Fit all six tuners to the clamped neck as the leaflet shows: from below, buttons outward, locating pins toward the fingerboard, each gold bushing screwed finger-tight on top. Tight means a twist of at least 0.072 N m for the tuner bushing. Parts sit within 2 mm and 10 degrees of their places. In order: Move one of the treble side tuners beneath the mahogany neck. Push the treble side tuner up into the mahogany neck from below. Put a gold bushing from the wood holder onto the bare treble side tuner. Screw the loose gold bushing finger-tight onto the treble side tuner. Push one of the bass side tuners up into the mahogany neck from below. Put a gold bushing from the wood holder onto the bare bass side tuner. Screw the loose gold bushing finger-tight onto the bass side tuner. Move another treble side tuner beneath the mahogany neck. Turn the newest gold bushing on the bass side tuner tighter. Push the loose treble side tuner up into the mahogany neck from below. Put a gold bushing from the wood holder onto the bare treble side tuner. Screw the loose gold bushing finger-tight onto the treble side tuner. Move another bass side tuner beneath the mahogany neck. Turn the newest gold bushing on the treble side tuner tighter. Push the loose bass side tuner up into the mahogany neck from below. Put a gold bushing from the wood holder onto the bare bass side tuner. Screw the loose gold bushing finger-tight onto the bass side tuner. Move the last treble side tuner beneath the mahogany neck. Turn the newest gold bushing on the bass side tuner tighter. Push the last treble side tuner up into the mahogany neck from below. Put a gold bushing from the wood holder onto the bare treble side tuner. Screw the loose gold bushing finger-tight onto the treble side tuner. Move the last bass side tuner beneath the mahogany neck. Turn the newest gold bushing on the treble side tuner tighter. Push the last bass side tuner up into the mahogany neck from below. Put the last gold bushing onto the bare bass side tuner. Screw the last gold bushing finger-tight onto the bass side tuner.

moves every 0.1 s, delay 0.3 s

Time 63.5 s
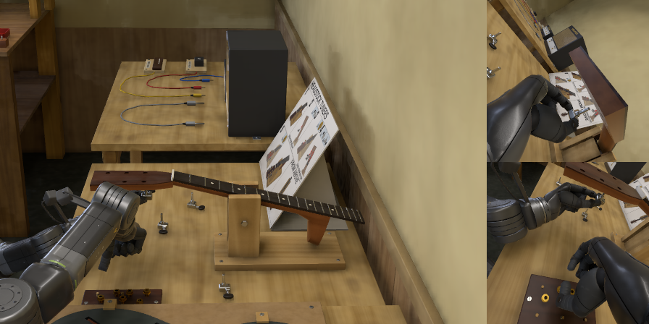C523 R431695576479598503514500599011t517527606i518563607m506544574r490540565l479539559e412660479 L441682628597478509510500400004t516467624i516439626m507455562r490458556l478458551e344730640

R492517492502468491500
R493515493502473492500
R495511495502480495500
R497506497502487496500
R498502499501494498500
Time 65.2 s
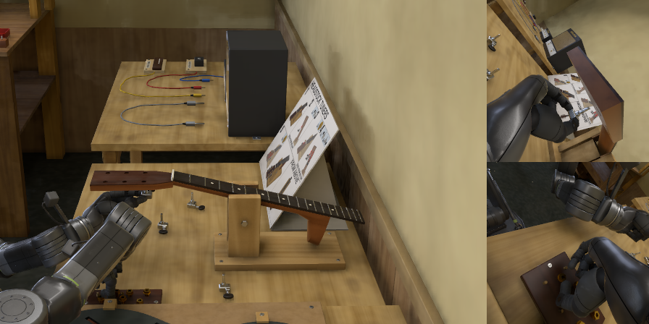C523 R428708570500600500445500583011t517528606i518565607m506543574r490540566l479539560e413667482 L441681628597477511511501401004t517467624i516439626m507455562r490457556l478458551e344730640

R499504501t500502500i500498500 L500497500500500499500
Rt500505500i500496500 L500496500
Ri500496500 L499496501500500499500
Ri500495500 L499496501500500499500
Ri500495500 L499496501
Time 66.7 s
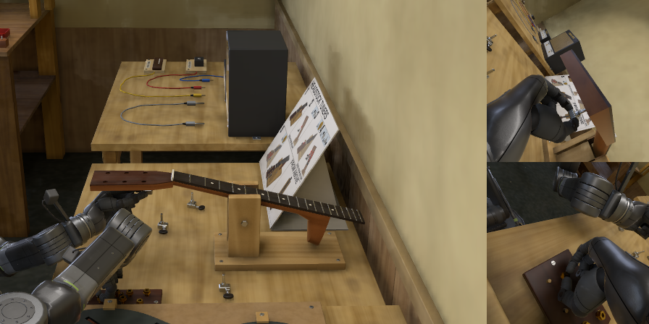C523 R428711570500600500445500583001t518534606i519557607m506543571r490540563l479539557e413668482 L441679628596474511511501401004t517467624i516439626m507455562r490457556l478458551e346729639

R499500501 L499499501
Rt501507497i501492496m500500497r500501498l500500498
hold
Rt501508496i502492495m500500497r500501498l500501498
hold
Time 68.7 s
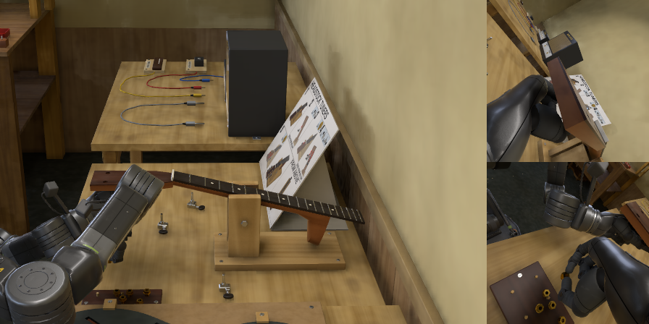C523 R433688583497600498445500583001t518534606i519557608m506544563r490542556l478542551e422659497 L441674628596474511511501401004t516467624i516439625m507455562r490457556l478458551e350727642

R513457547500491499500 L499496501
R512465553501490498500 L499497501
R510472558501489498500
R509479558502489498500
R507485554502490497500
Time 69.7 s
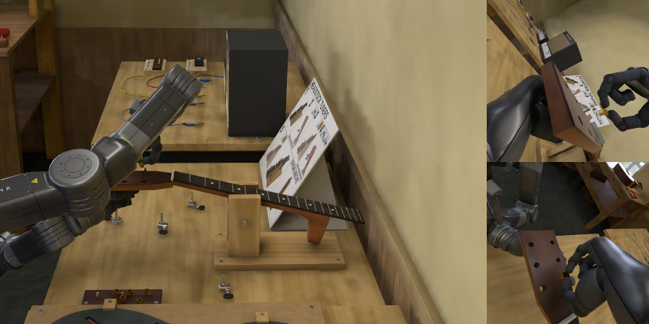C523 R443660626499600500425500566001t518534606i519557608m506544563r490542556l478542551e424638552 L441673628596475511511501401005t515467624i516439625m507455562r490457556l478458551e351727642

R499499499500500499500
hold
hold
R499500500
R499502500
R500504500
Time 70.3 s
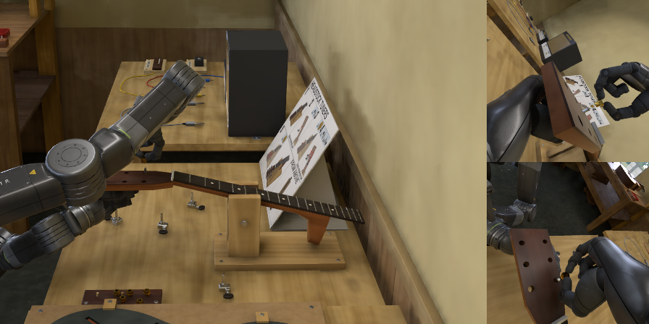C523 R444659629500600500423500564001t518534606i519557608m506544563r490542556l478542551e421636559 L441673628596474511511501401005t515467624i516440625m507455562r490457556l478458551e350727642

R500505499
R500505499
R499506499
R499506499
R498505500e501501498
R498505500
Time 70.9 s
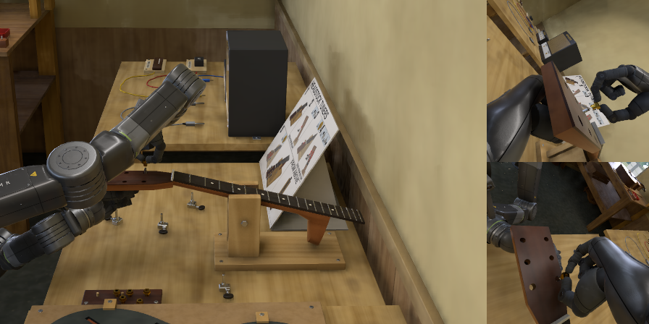C523 R444662629500600500423500564001t518534606i519557608m506544563r490542556l478542551e422638559 L441673628596474511511501401005t515467624i516440625m507455562r490457556l478458551e350727642

R499505500
R499506500
R499505500
R499504499
R499503499500503500500 Lt504484495i503518493
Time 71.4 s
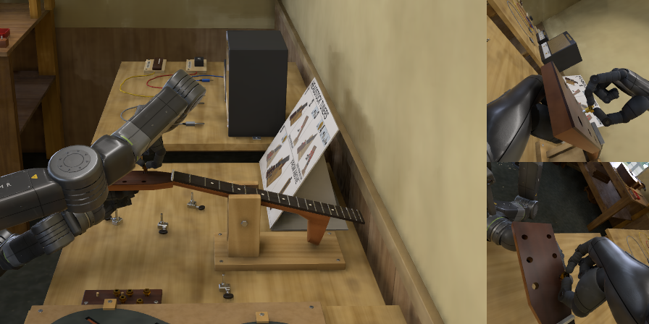C523 R444665629500600500423500564001t518534606i519557608m506544563r490542556l478542551e423639557 L441672628596474511511501401005t515468624i516440625m507455562r490457556l478458551e350727642

R500501499500519500500
R500500499500537500500e512506452
R500500498501551499500t502508497m500501499
R500500498501556499500
R499500498501557500500e501484454 L499497500
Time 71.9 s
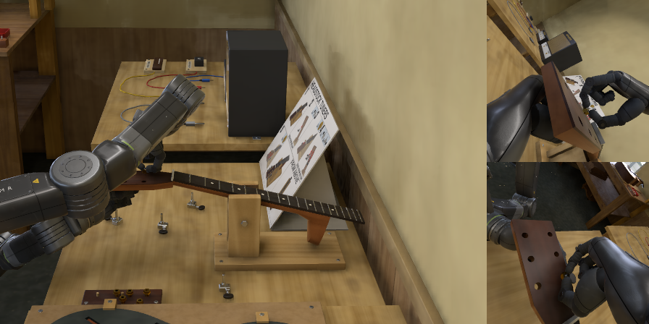C523 R444667629500600499429501570001t518534606i519557608m506544563r490542556l478542551e424641554 L441673628596474511511501401005t515468624i517440625m507455562r490457556l478458551e350727642

R499500499501556500500
R498500499501556500500
R498500499501554500500
R498500499501554500500
R497500499500556500500
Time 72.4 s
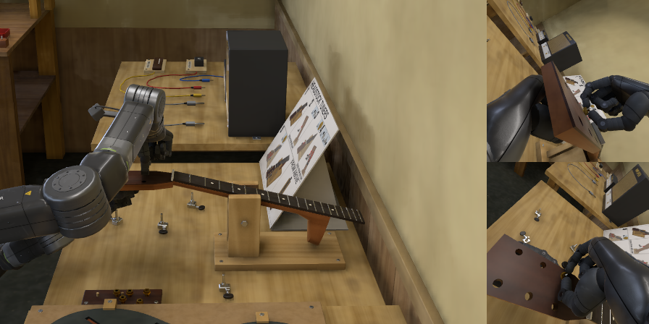C523 R445667628500600499510501599002t518534606i519556608m506545562r490542556l478542551e427636531 L441673628596475511511501401005t515468624i517440625m507455562r490457556l478458551e350727642

R497500500500560499500e486469534
R497500500499562499500 Lt505483495
R497500500499563499500
R498500500499563500500e481489558
R498500500499560500500
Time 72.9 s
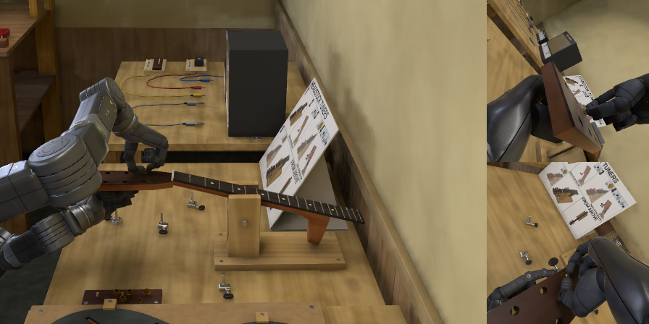C523 R444667627499600501586500551002t518534606i519557608m506545562r490542556l478542551e422622535 L441673628596474511511501401005t515468624i517440625m507455562r490457556l478458551e350727642

R498500501499542499500e489507540
R498500501499520499500t502506497i501493496
Rt501502499i500497499e502509507
Rt500499500i500501500
hold
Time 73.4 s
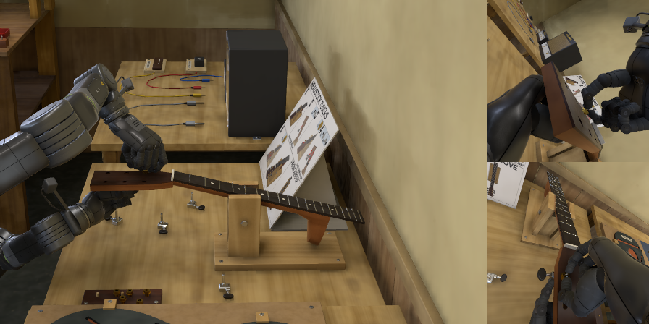C523 R444667627500600501591500459002t517534606i519556608m506545562r490542556l478542551e415617558 L441673628596475511511501401005t515468624i517440625m507455562r490457556l478458551e351727642

Rt500497500i500502500
Ri500503500
Rt501496500i500503500
Rt500499500i499504500m500499504r500500503l501498502
Rt500501500m500499506r500499504l500499503
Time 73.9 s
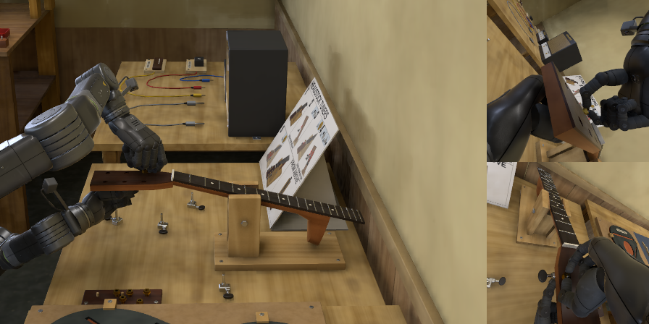C523 R444667627501600500589499455004t517533606i519558608m506545562r490542556l478542551e415619560 L441673628596474511511501401005t516468624i517440625m507455562r490457556l478458551e350727642

Rm500500506r501497504l500498505
R499498499m500500506r500499505l500499503
R499498498m500500505r500499505 Lt506483494i502517493
Rm500499504r500501503l501500502
Rr500500502
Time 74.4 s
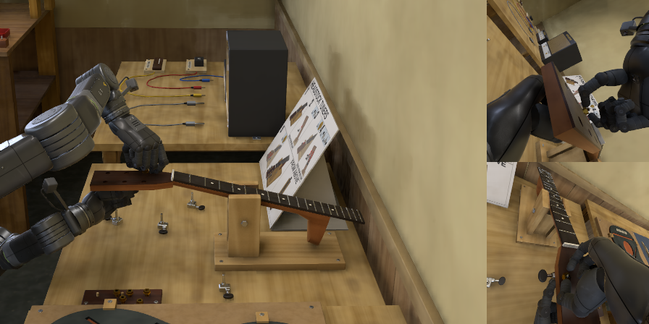C523 R444667627501600500589499455007t517531606i518562608m506544568r490541560l478540555e415619560 L441673628596474511511501401005t515468624i517440625m507455562r490457556l478458551e350727642

Rm500500502r500500502
Rm500500501l500500502
R499499500500489500500 Li503516494
R499499501500466501500
R499499501500446501500e516502453
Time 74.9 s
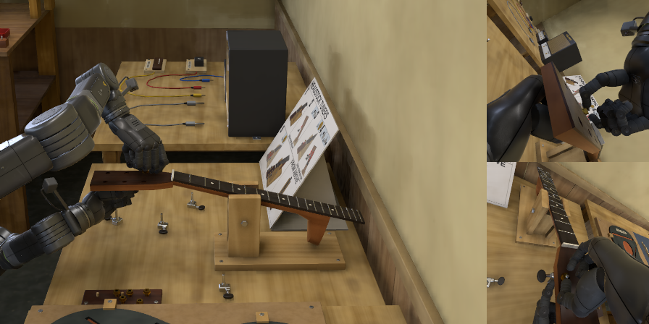C523 R444667627501600500589499455007t517531606i518563608m506544574r490540566l479539558e415619559 L441672628596474511511501401005t516468624i516441625m507455562r490457556l478458551e350727642

R499499500500437501500
R499499500501435500500
R500499501501436500500e516526451
R500499501501438500500
R500498501501441500500
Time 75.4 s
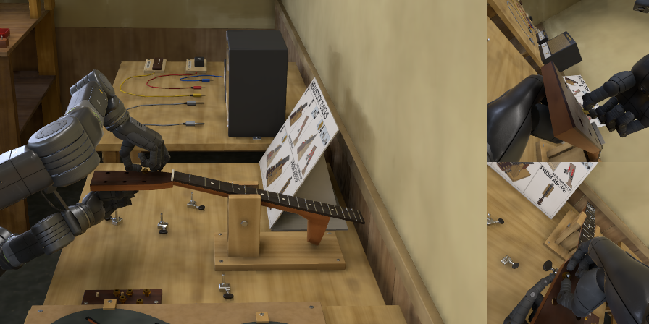C523 R444667627499600499597501523007t517531606i518563608m506544574r490540566l478539559e420620545 L441673628596475511511501401005t516468624i516441625m507455562r490457556l478458551e350727642

R499498502501444500500
R499498502501445500500
R499499502501445501500
R499499501501444501500
R498499502501442500500
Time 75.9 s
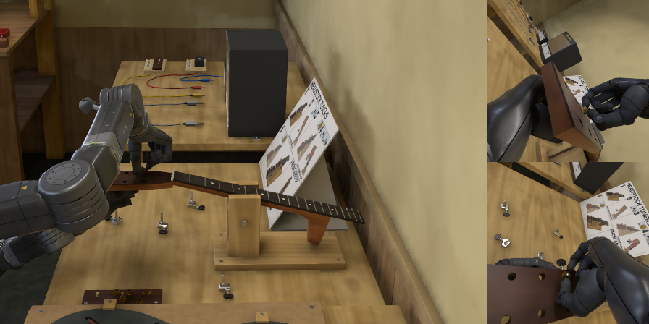C523 R444667628500600499534501594007t517531606i518563608m506544574r490540566l478539559e427634529 L441673628596475511511501401005t516468624i516440625m507455562r490457556l478458551e350727642

R497499502501443500500t500504500i500495500
R496499501500449500500t500505500
R497500500500454499500i500495500
R497499500500462499500t500499500i500499499e481484551
R497500501500477499500t500502498i501496497m500500499r500500499l501500499
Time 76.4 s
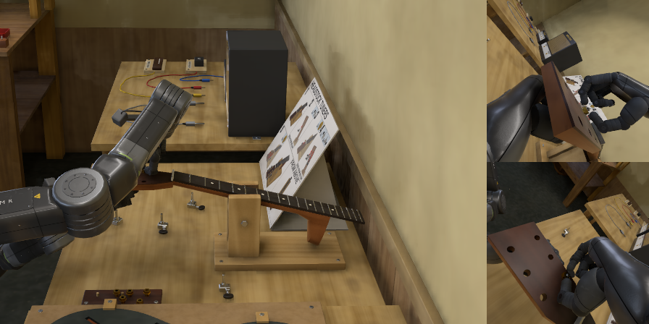C523 R444667628499600500439499579003t518534606i518559608m506544574r490540566l478539560e426644549 L441673628596475511511501401005t516468624i516441625m507455562r490457556l478458551e350727642

Rm500500498r500500498l501500498
Ri500497499m500500497r500500497
R499499499499505499500t500503499i500496499l500500498
R500499499499520499500t501504499m500500498r500501498
R500500499499535500500t500504498i501495498m500500498r500501498
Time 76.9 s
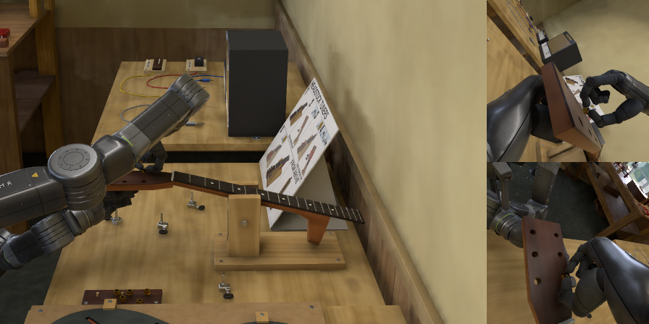C523 R444667629499600501415499553002t518534606i519557607m506544573r490540565l479539558e421640562 L441673628596474511511501401005t516468624i516440625m507455562r490457556l478458551e350727642

R500500498500546500500t500506497i501494497l500500499e517507444
R500500498500552500500
R500500498500556499500t500507497i501492496m500500499r500500499l500501499
R499500498500558500500e501484455
R499500498500557500500t501509496i502491495m500500498r500500498l500501499
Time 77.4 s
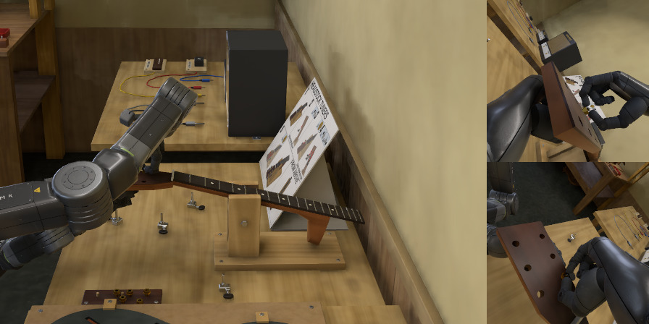C523 R444667629500600500456500590001t518534606i518557608m507544570r490541562l479540556e427642542 L441673628596474511511501401005t516468624i516441625m507455562r490457556l478458551e350727642

R499500498500556500500
R499500498500555499500
R498500499500555499500t501510495i502489494m500500499r500501499l501500499
R498500499500557499500e488467521
R497500499499560499500t500511494i501488493m500501499l500500499
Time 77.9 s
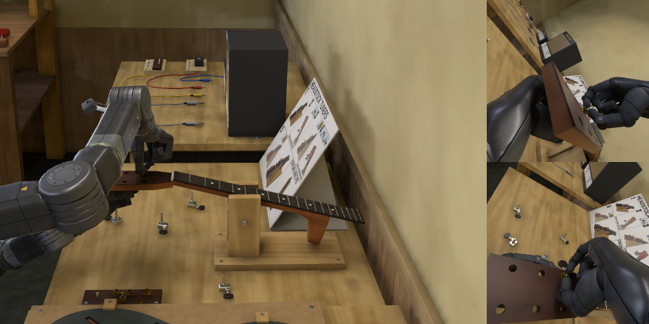C523 R444667628499600500538501593001t518534606i519557608m507544568r490541560l478541555e427634529 L441673628596474511511501401005t516468624i516440625m507455562r490457556l478458551e350727642

R497500499499562499500
R497500500499564499500t500513493m500500499r499500499l500500499e482481554
R498500500499566499500t503513493i494490493m500500499r499500498
R498499499499561499500t505514493i494489493
R498499499498540499500i496487491m500500499r500501499l500501499
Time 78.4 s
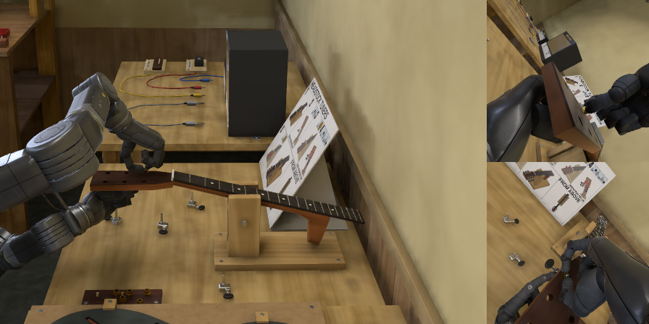C523 R444667627498600501599501510000t515535606i527554607m507544566r490542559l478541553e419618545 L441673628596474511511501401005t516468624i516440625m507455562r490457556l478458551e351727642

R498500498498518499500t503510495i498487492l500500499
Rt500503498i501496498r500500501l501500500 Lt507482494
Rt498500500i504500500m500500501r500499501l500499501
Rt498499500i503501500l500500501
Rt498498500i501502500
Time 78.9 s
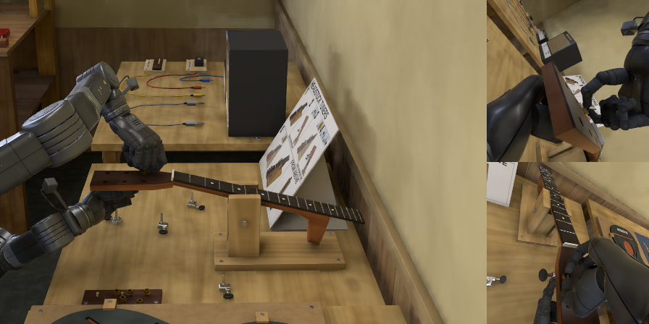C523 R444667627499600500589501455001t517534606i521556608m507544565r490542558l478541552e414618560 L441673628596474511511501401005t516468624i516440625m507455562r490457556l478458551e351727642

Rt499497501i501503500
Rt501497500i499505500m500500503r500500502l500500502
Rt502499500i498504500m500499504
Ri496503500m500499505
R499498500501494500500t502500500m500500505r500500502l500500502
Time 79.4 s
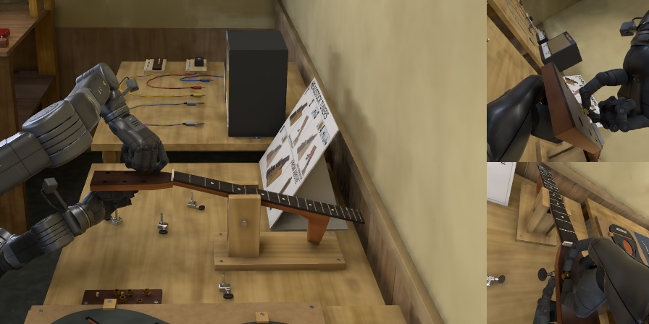C523 R443667627500600500589500455005t514532607i524559608m507544566r490542559l478541553e414618560 L441673628596474511511501401005t516468624i516440625m507455562r490457556l478458551e351727642

R500498500501473500500t501500500i497500500
R501498500501451500500r500500502l501498503
R501498499500439500500i498500500m500500501r500500502l501498503
R500499500500436500500r500500502e518515445
R500499501501435500500r500500502
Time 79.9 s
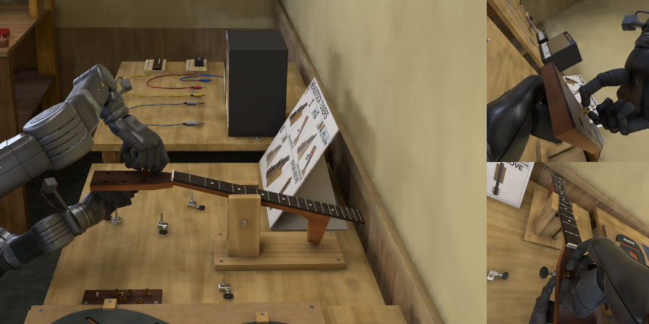C523 R444667627499600500599501485007t517531607i519562608m507544573r490541562l478540557e417618551 L441673628596474510511501401005t516468624i516441625m507455562r490457556l478458551e351727642

R500499501501437500500
R500499501501441500500r500499501e512531470
R500499501501443500500r500499501
R499498502501444500500
R499499502501446500500
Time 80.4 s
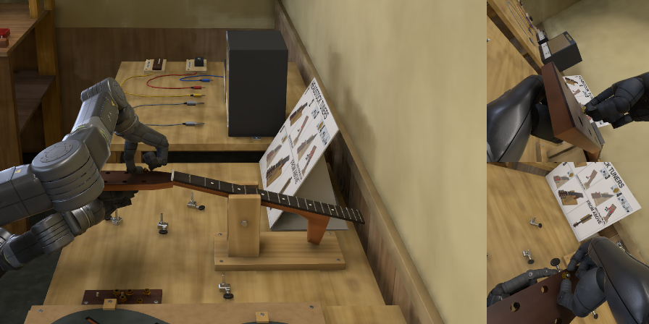C523 R444667628500600499570501571007t517531607i518563608m507544574r490541565l478539559e424626533 L441673628596475511511501401005t516468624i516440625m507455562r490457556l478458551e351727642

R498499502501445500500
R498500502501443500500
R497499501500443500500t500503500i500497500
R497499501500447500500t500505500i500495500
R497499501500452500500i501495500
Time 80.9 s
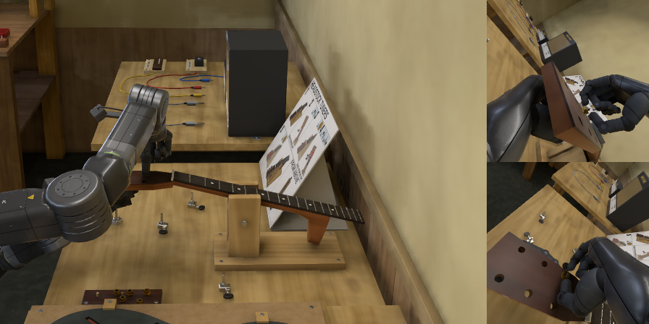C523 R444667628500600500475500597007t517531607i518563608m507544574r490540566l478539559e428642537 L441673628596475511511501401005t516468624i516440625m507455562r490457556l478458551e350727642

R497500501500459500500t501501500i501495500e480486555
R497500500500473499500t501500499i501497499
R498499500499487499500t500502498i500497498m500500499r500500499l501501499
R499500499499497499500t500505498i500497498m500500498r500500498l501501498
R499499499499501499500
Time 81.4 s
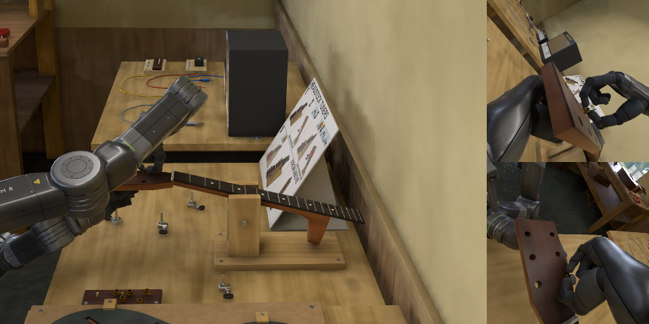C523 R444666629499600501417499555002t518533607i519557608m507544574r490540566l478539559e421640561 L441673628596474511511501401005t516468624i516440625m507455562r490457556l478458551e350727642

R499499499500515499500i501496498m500500498r500500498
R500500499500531499500t501505498i501495498m500500498l500500499
R500500498500543500500t500506497m500500498r500501498l500500499e518508444
R500500498500551500500t501507497i501494497m500500498l500500499
R500499498500556500500
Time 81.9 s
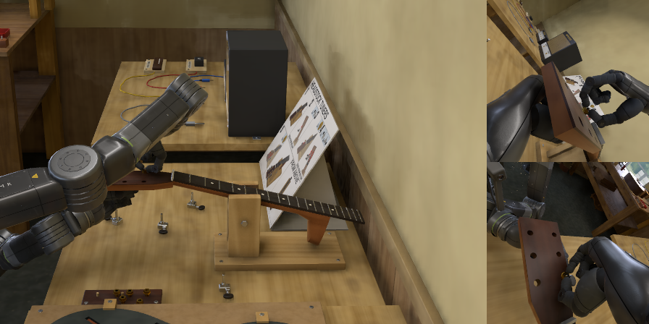C523 R444667629500600500426500567001t518534606i519557608m507544571r490540563l479540557e424641554 L441673628596474510511501401005t516468624i516440625m507455562r490457556l478458551e350727642

R500499498501557500500t501508496i501492496m500500499r500500499l500500499e503488454
R499500498501556500500
R499500498501555500500
R498499499500553500500t501509495i502491495m500500498r500500498l500501499e492469492
R498500499500553500500
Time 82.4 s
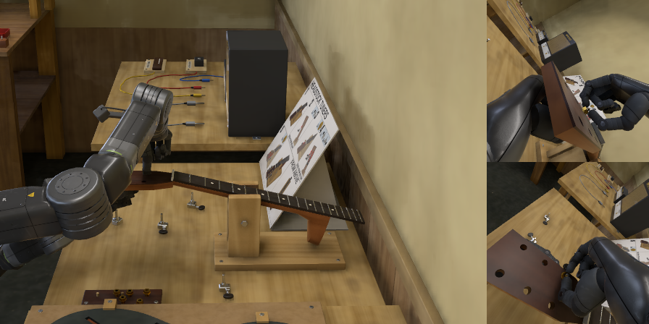C523 R445667628500600500497500600001t518535606i518557608m507544569r490541561l478540556e428640534 L441673628596474511511501401005t516468624i516440625m507455562r490457556l478458551e350727642

R498500499500555500500t500510495i502489494r500501498l501501498
R498500499500558499500e487469528
R498499499499561499500t500512494i502488493m500500499
R498499499499563499500e482476551
R498499500499566500500
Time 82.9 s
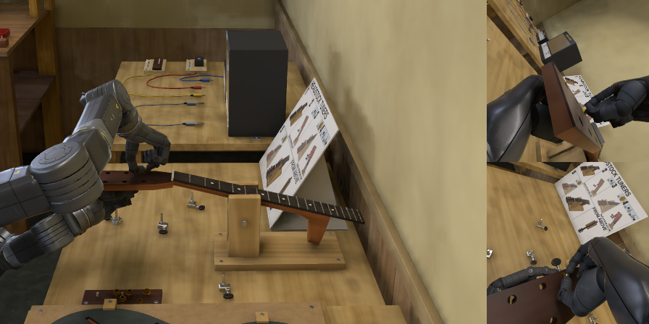C523 R444667627499600501576501565001t518535606i518557608m507544567r490542559l479541554e424626531 L441673628596474511511501401005t516468624i516440625m507455562r490457556l478458551e350727642

R497499500499566499500t501513493i503487492m500501499r500500499l500500499
R497499500499550499500
R498499500499526499500m500500499
Rt500506497i501494497 Lt507482494i502515494
Rt500499500i500500501m500499501r500500501l500500501
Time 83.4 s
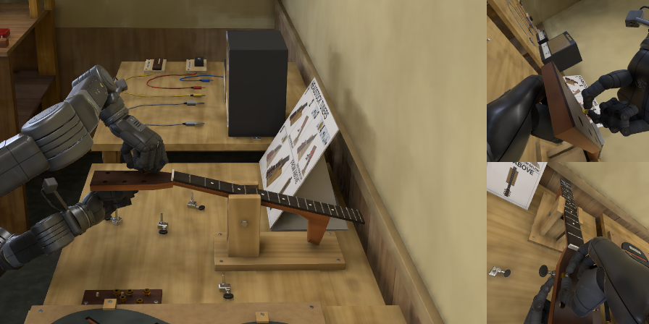C523 R444667627499600501594501467001t518535606i518557608m507544566r490542558l479541553e416617553 L441673628596474511511501401005t516468624i516440625m507455562r490457556l478458551e350727642

Ri500501500m500500501
Rt500498500i500502500
Rt500497501i499503500
Rt500496500i499503500
Rt500499500i500503500m500499503r500500502l500500501
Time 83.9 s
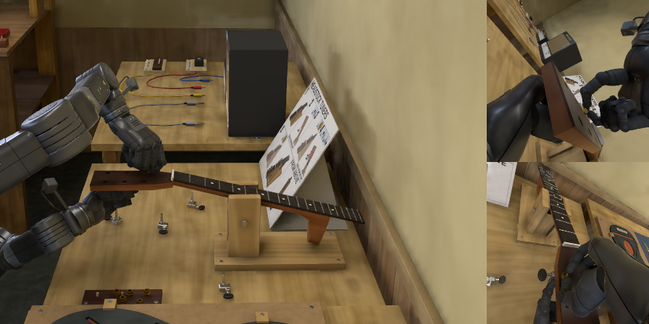C523 R444667627500600500589500455002t518534606i518558608m507544566r490542559l478541553e414617559 L441673628596474511511501401005t516468624i516440625m507455562r490457556l478458551e350727642

R499498499500493500500m500499505r500499504l501498503
R500499500500471500500m499500506r500499505
R501498499500450500500m499500505r500499504l500500503
R500499499500437500500l500500503e519507443
R500498500501435500500r500500502l500500502
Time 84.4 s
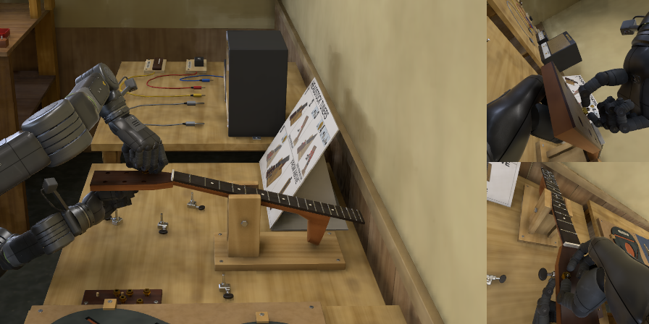C523 R444667627500600500595500467006t518532606i518562608m507543571r490541563l479539556e415617556 L441673628596474510511501401005t516468624i516440625m507455562r490457556l478458551e350727642

R499499501501435500500
R500500501501438500500l500500501e515530460
R500499501501440500500
R500499502501443500500
R499498502501445500500
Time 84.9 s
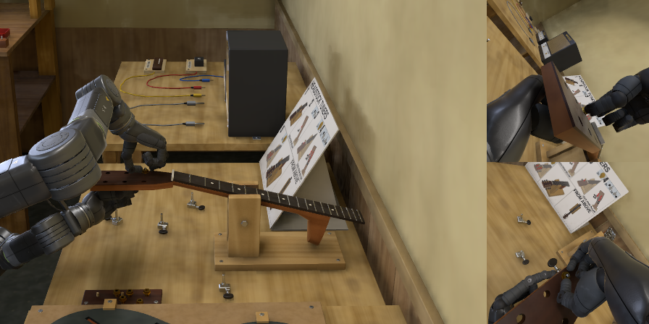C523 R444667627499600499582501558006t518532606i518562608m506543574r491540566l479539559e422622536 L441673628596474511511502401005t516468624i516440625m507455562r490457556l478458551e350727642

R498499502501446500500
R498499502501445500500
R498500502500443500500
R498499502500443500500t500503500i500496499
R497499501500447500500t500505500i500494499
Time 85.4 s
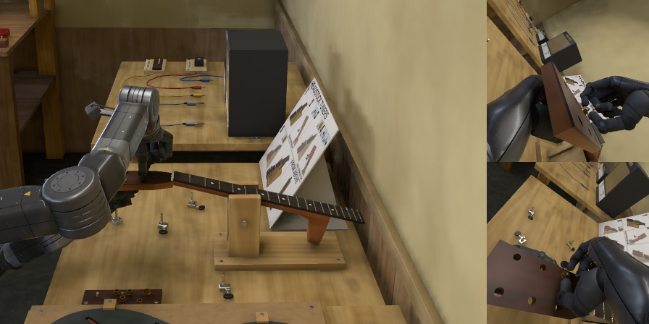C523 R444667628500600499502501600006t518532606i518563608m506543574r491540566l479539559e427637531 L441672628596475511511501401005t516468624i516440625m507455562r490457556l478458551e350727642

R496499501501452500500
R497500500500459500500t500501500i500499500e481486554
R497500500500474499500t500502498i501496498m500500499r500500499l500500499
Rm500500498r500500498l500500498
R499499500499498499500
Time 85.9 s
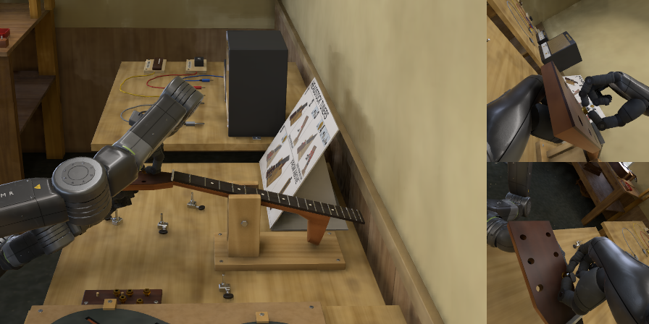C523 R444667628499600501425499566001t518535607i518559608m506543574r491540566l479539560e425642552 L441673628596474511511501401005t516468624i516440625m507455562r490457556l478458551e350727642

R499499499499503499500t500504499i500496499m500501498r499500498
R500499499499518499500i500495498m500501498r499500498l501500498
R500500499500534500500t501505498i501495498m500500497r500500497
R500500499500545500500t501507497i501494497m500500497l501501498
R500500498500552500500m500500497r500501497l500501498e511500442
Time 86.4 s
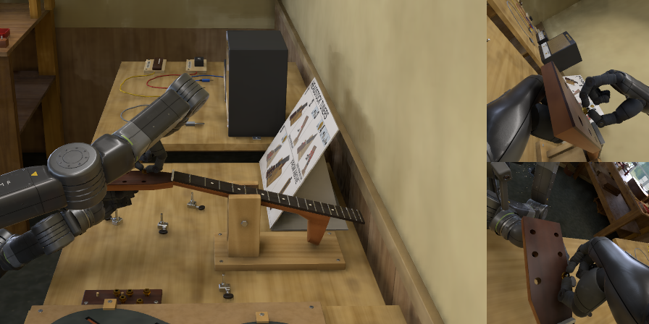C523 R444667629500600500420500559001t518534606i518558608m506544570r490540563l479539557e423640558 L441673628596474510511501401005t516468624i516440625m507455562r490457556l478458551e351727642

R500500498500557500500t500507497i501493497
R500500498501557500500t500508496i501492496l500500499
R499500498501556500500
R499500498501554500500t500509496i502491495e493470479
R499500498500553500500i502490495
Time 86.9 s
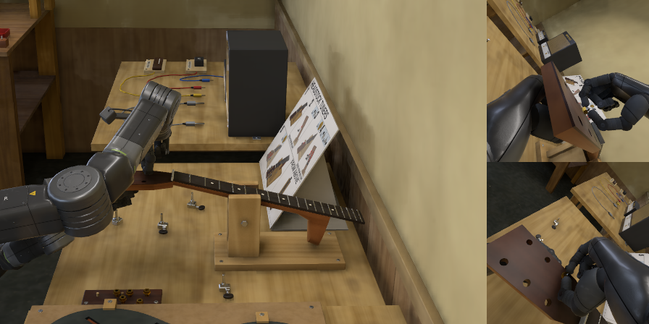C523 R444667628500600499482501598001t518535606i518558608m506544567r490541560l479540554e427640537 L441673628596474510511501401005t516468624i516440625m507455562r490457556l478458551e350727642

R499500499500554499500t500510495i502489494
R498500499499555499500
R498500499499559499500t500511494i502488493m500500499r500501499l500500499e486470532
R498500499500561500500
R498500499500563499500t501512493i503487492r500501499e482479551
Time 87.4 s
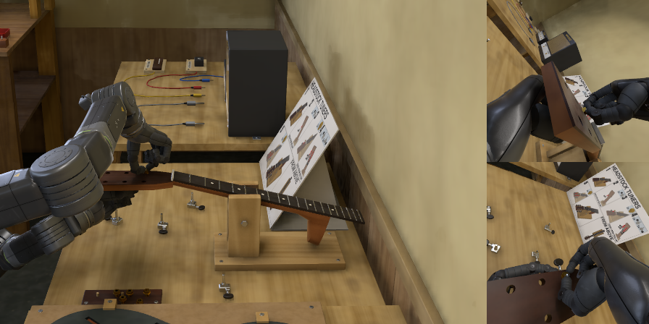C523 R444667628499600500566500575001t518535606i518558608m506544567r490541559l479540554e424627529 L441673628596474511511502401005t516468624i516440625m507455562r490457556l478458551e350727642

R498500499499565499500
R497499499498564499500t501513493i503486492m500501499r500500499l500501499e482500560
R498499499499545500500e492513544
R499499499499521500500t501512494i503488493
Rt500505498i501495498e502509507
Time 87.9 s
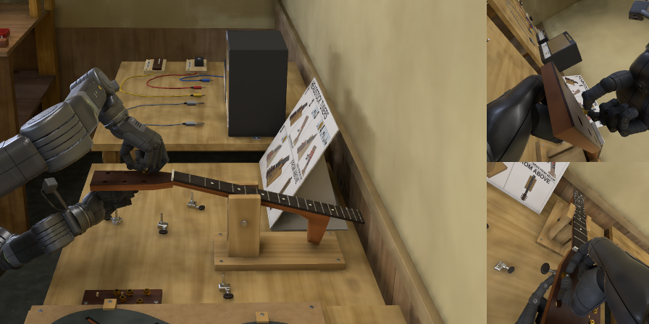C523 R444667627500600501598501482001t518535606i518558608m506544566r490542558l478540553e417615549 L441672628596474511511501401005t516468624i516440625m507455562r490457556l478458551e350727642

Rt500499500i498501500m500499501r500500501l500499501
Ri495503500
Rt500498500i498503500
Rt500497501i499503500 Lt506482494i502515495
Rt500497500i499503500
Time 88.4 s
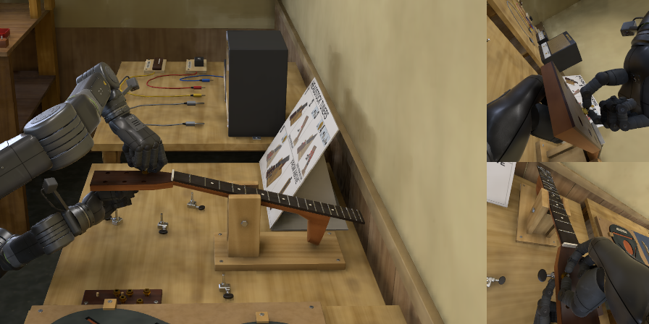C523 R444667627500600500589500454001t518534606i520557608m506544565r490542558l478541553e415619560 L441673628596474511511501401005t516468624i516440625m507455562r490457556l478458551e351727642

hold
R499499500500489500500t500500499i500502500m500500503r500500502l501500502
R499499500500466500500m500500506r500499505
R500499500500446500500t499501500m500500506e517502450
R500499499501436500500m500500505r500498503l500500502
